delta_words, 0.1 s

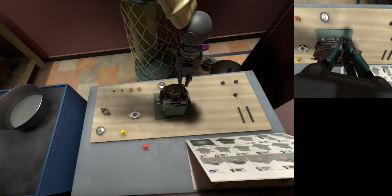R 106 488 348, 0 100 0, 97 0 -23, 14. Camera 670, -9 87 48, 99 10 0

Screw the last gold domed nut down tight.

R left 1 near 2 tipaway 0 close 7
